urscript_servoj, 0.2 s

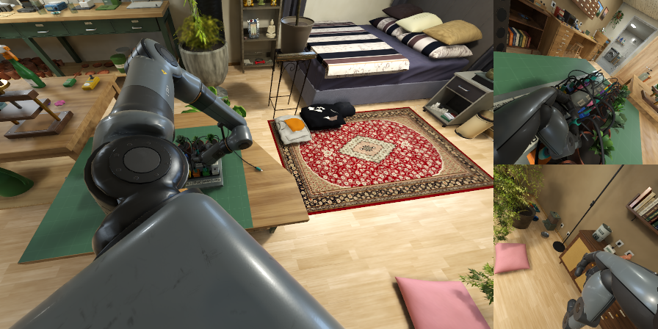R joints 134 94 -131 121 -90 106 -40, 390 -339 298, -1 0 -100, -20 -98 0, 28, tips 17 16 108, 27 77 109, 6 44 75, -13 40 67. L joints 73 77 -120 90 -97 96 75, 291 522 76, -12 90 -41, 93 25 27, 0, tips 15 -37 107, 25 -57 110, 6 -45 64, -14 -43 57. Torso joints 620. Base. Head 43 54. Camera 101 48 625, 43 40 -81, 68 -73 0
servoj([2.3474, 1.6398, -2.2851, 2.1202, -1.5774, 1.8456, -0.6964]) # right
rq_move(182) # right
set_thumb([0.017, 0.016, 0.108]) # right
set_index([0.027, 0.077, 0.109]) # right
set_middle([0.006, 0.044, 0.075]) # right
set_ring([-0.013, 0.040, 0.067]) # right
servoj([1.2770, 1.3496, -2.0951, 1.5782, -1.6970, 1.6777, 1.3121]) # left
rq_move(255) # left
set_thumb([0.015, -0.037, 0.107]) # left
set_index([0.025, -0.057, 0.110]) # left
set_middle([0.006, -0.045, 0.064]) # left
set_ring([-0.014, -0.043, 0.057]) # left
set_torso([0.620])
set_base([0.000, 0.000, 0.0000])
set_head([0.7518, 0.9507])

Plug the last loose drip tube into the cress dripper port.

servoj([2.3443, 1.6300, -2.2839, 2.1145, -1.5728, 1.8426, -0.6948]) # right
rq_move(181) # right
set_index([0.026, 0.077, 0.108]) # right
servoj([1.2659, 1.3237, -2.0933, 1.5448, -1.6890, 1.6812, 1.3076]) # left
rq_move(254) # left
set_thumb([0.020, -0.053, 0.099]) # left
set_index([0.024, -0.040, 0.099]) # left
set_ring([-0.013, -0.043, 0.056]) # left
set_base([0.000, 0.000, -0.0004])
